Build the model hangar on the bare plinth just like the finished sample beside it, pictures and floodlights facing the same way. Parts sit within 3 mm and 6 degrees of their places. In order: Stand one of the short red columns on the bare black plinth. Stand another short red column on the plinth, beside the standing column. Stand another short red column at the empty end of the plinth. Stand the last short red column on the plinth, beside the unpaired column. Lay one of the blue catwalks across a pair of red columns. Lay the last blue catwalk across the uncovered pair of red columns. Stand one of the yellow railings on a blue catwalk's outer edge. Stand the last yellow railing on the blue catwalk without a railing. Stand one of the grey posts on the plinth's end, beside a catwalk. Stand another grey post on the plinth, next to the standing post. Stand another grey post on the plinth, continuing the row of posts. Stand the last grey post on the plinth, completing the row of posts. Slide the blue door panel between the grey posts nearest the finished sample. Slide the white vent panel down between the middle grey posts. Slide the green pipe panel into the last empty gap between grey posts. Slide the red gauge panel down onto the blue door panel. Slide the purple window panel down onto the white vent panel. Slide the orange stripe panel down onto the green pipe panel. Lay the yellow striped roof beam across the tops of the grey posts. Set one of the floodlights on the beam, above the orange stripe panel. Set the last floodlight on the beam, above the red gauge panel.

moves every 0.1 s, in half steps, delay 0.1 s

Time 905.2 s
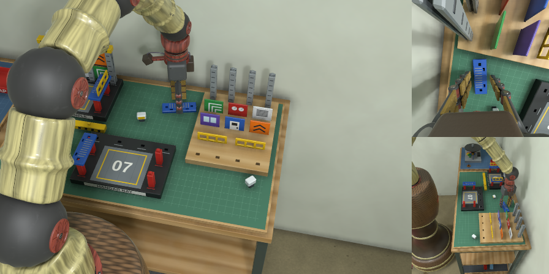C550 R477760507501600500505500400050e452616430

R501512497
hold
hold
R499496498500500500474
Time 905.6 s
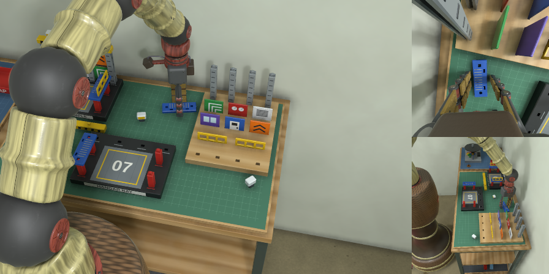C550 R477762507501600500505500400050e452618431

R499498498
hold
hold
R501498497
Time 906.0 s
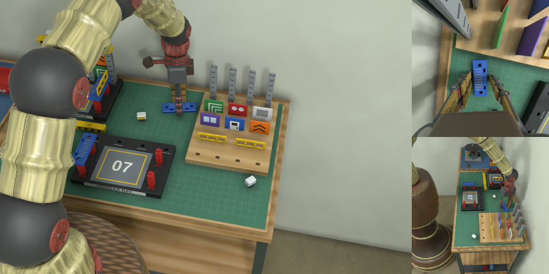C550 R477762508501600500505500400044e452618431

hold
hold
hold
hold
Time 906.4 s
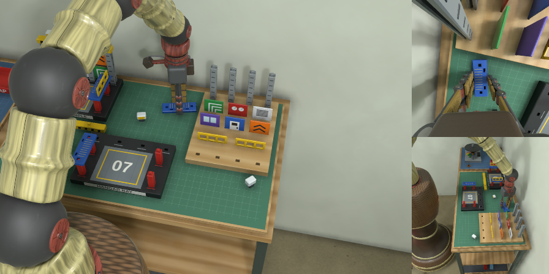C550 R477762508501600500505500400035e452618431

hold
hold
hold
R499478496
R497454492500498500500
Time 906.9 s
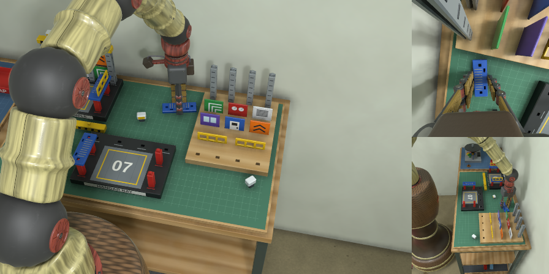C550 R477762508501600500505500400035e452618431

R496424479502490499500
R492414462500480500500
R491422446500470500500
R487444437498464501500
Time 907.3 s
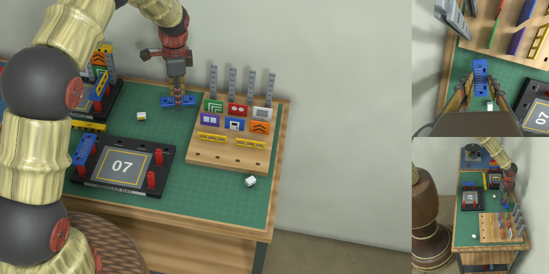C550 R477750504501600501512501401035e450608425

R485468431498462501500
R485480431498460501500
R486486432498460501500
R485488431498460501500
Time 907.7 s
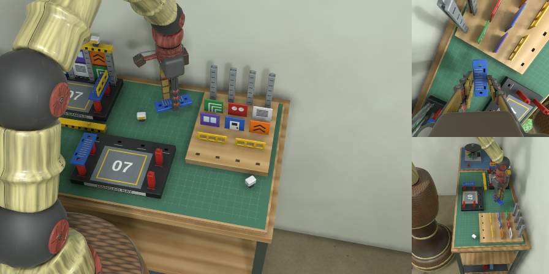C550 R474742491501600501537501407035e448597415

R485490431497462499500
R487490430497462499500
R487490430498462501500
R485488431500462500500
